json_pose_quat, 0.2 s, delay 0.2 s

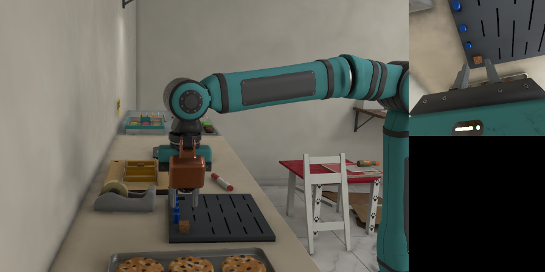R 661 -103 80, 0 0 -100, -94 34 0, 36. Base. Camera 999 682 404, -43 -88 -20, -90 43 3
{"arm": {"position": [0.661, -0.103, 0.080], "rotation": [0.002, 0.574, -0.819, 0.001], "gripper": 0.036}, "base": [0.000, 0.000, 0.000]}

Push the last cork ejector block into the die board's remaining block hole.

{"arm": {"position": [0.661, -0.096, 0.060], "rotation": [0.000, 0.574, -0.819, -0.001]}}
